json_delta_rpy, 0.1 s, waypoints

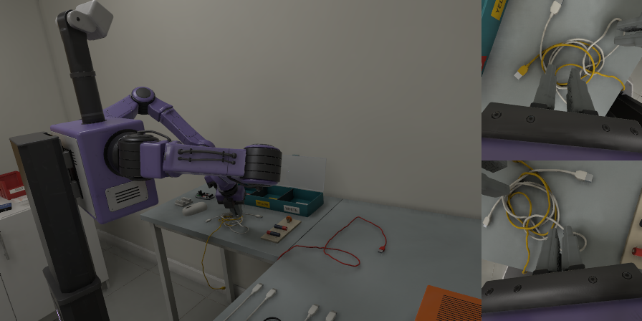R 442 -103 70, 38 26 -89, 56 -83 0, 9. L 479 3 86, 16 -30 -94, -88 -47 0, 20. Base. Camera -226 -1012 573, 59 76 -26, 76 -64 -12

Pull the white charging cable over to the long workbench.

{"right": {"position": {"x": 1.6, "y": -8.8, "z": -5.1}, "rotation": {"roll": -0.4, "pitch": 0.6, "yaw": 11.4}, "grip": 0.10}, "left": {"position": {"x": -10.0, "y": 19.6, "z": -4.2}, "rotation": {"roll": 0.1, "pitch": -0.5, "yaw": -7.5}, "grip": 0.14}, "base": {"forward": 0.1, "left": 0.0, "turn_left": 0.0}}
